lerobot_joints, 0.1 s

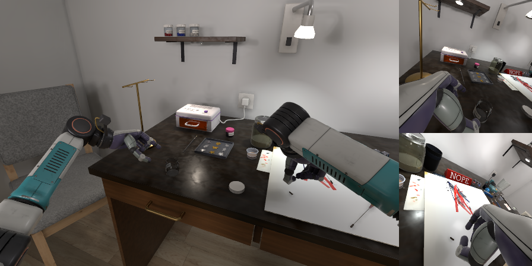R joints 88 9 -70 69 33 -103 92, 705 -39 56, 1 3 -100, 72 -69 -1, 2, tips 17 32 104, 19 63 104, 6 36 87, -9 32 78, -18 32 70. L joints 47 44 2 69 85 -72 12, 664 399 74, 14 -79 -60, -99 -16 -2, 40, tips 15 -7 122, 15 -88 122, 6 -36 87, -9 -31 79, -19 -32 71. Torso joints 223. Camera 182 35 411, 84 35 -42, 38 -93 0
{"right_j1.pos": 87.6, "right_j2.pos": 9.2, "right_j3.pos": -69.9, "right_j4.pos": 68.9, "right_j5.pos": 33.2, "right_j6.pos": -103.3, "right_j7.pos": 91.7, "right_grip.pos": 2, "right_thumb_x.pos": 17.4, "right_thumb_y.pos": 32.4, "right_thumb_z.pos": 103.6, "right_index_x.pos": 18.6, "right_index_y.pos": 63.2, "right_index_z.pos": 104.4, "right_middle_x.pos": 6.1, "right_middle_y.pos": 36.0, "right_middle_z.pos": 87.0, "right_ring_x.pos": -8.6, "right_ring_y.pos": 31.6, "right_ring_z.pos": 78.0, "right_little_x.pos": -18.0, "right_little_y.pos": 32.1, "right_little_z.pos": 70.1, "left_j1.pos": 46.9, "left_j2.pos": 44.2, "left_j3.pos": 2.1, "left_j4.pos": 69.2, "left_j5.pos": 84.5, "left_j6.pos": -71.6, "left_j7.pos": 12.0, "left_grip.pos": 43, "left_thumb_x.pos": 15.1, "left_thumb_y.pos": -6.9, "left_thumb_z.pos": 122.1, "left_index_x.pos": 15.4, "left_index_y.pos": -88.0, "left_index_z.pos": 122.4, "left_middle_x.pos": 6.3, "left_middle_y.pos": -35.9, "left_middle_z.pos": 86.9, "left_ring_x.pos": -8.7, "left_ring_y.pos": -31.2, "left_ring_z.pos": 78.5, "left_little_x.pos": -18.6, "left_little_y.pos": -32.1, "left_little_z.pos": 70.7, "t1.pos": 223.4}

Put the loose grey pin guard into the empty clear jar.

{"right_j1.pos": 87.8, "right_j2.pos": 8.0, "right_j3.pos": -71.2, "right_j4.pos": 66.5, "right_j5.pos": 33.3, "right_j6.pos": -102.7, "right_j7.pos": 91.2, "right_grip.pos": 3, "right_thumb_x.pos": 17.5, "right_thumb_y.pos": 32.1, "right_thumb_z.pos": 103.4, "right_index_x.pos": 18.5, "right_index_y.pos": 63.8, "right_index_z.pos": 104.6, "right_middle_x.pos": 6.0, "right_middle_y.pos": 36.0, "right_middle_z.pos": 87.1, "right_ring_x.pos": -8.7, "right_ring_y.pos": 31.5, "right_ring_z.pos": 77.5, "right_little_x.pos": -18.1, "right_little_y.pos": 32.1, "right_little_z.pos": 71.0, "left_j1.pos": 47.4, "left_j2.pos": 43.4, "left_j3.pos": 1.2, "left_j4.pos": 68.2, "left_j5.pos": 84.8, "left_j6.pos": -72.3, "left_j7.pos": 11.1, "left_grip.pos": 43, "left_thumb_x.pos": 15.0, "left_thumb_y.pos": -7.4, "left_thumb_z.pos": 122.1, "left_index_x.pos": 15.3, "left_index_y.pos": -88.2, "left_index_z.pos": 122.5, "left_middle_x.pos": 6.8, "left_middle_y.pos": -36.3, "left_middle_z.pos": 86.6, "left_ring_x.pos": -8.8, "left_ring_y.pos": -30.8, "left_ring_z.pos": 78.0, "left_little_x.pos": -18.2, "left_little_y.pos": -32.3, "left_little_z.pos": 71.2, "t1.pos": 221.8}
